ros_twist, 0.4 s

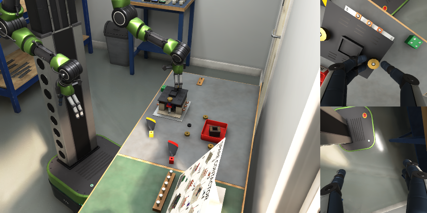R 175 -201 888, 4 -1 -100, 100 -5 4, 126, tips 0 -75 146, 12 74 147, -12 74 147. L 432 319 863, 4 -3 -100, -68 73 -5, 31, tips 0 25 146, 12 -24 146, -12 -23 147. Base. Camera 1188 -874 1732, -48 66 -58, 80 60 2

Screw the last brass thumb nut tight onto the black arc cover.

right_twist: {linear: {x: 0.000, y: 0.000, z: 0.000}, angular: {x: 0.00, y: 0.00, z: 0.00}}
right_gripper: {position: 0.126}
right_thumb: {thumb_x: 0.000, thumb_y: 0.000, thumb_z: 0.000}
right_index: {index_x: 0.000, index_y: 0.000, index_z: 0.000}
right_middle: {middle_x: 0.000, middle_y: 0.000, middle_z: 0.000}
left_twist: {linear: {x: 0.002, y: -0.004, z: 0.000}, angular: {x: 0.00, y: -0.01, z: 2.24}}
left_gripper: {position: 0.031}
left_thumb: {thumb_x: 0.000, thumb_y: 0.000, thumb_z: 0.000}
left_index: {index_x: 0.000, index_y: 0.000, index_z: 0.000}
left_middle: {middle_x: 0.000, middle_y: 0.000, middle_z: 0.000}
cmd_vel: {linear: {x: 0.000, y: 0.000}, angular: {z: 0.000}}
